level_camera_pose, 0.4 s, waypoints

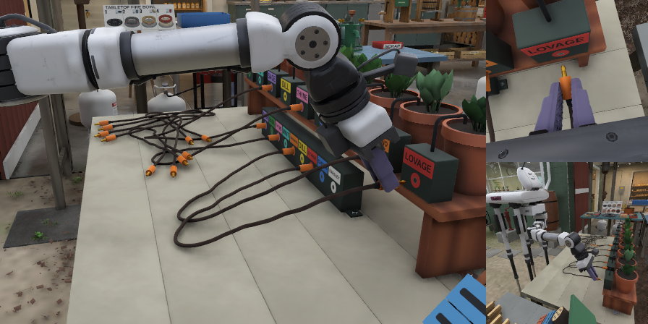R 189 245 577, 52 84 14, 25 0 -97, 12. Base. Camera 388, 0 36 93, 100 0 0
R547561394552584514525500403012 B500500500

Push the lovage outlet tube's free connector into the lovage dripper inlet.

R551561395552584514525500403000
